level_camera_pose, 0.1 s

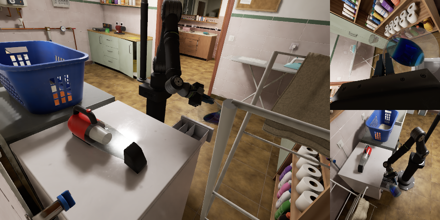R 273 369 750, 91 38 14, -16 65 -74, 5. Camera 505, 4 51 86, 100 -9 0
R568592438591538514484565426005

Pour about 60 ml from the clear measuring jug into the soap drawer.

R566594437594531515489569428000
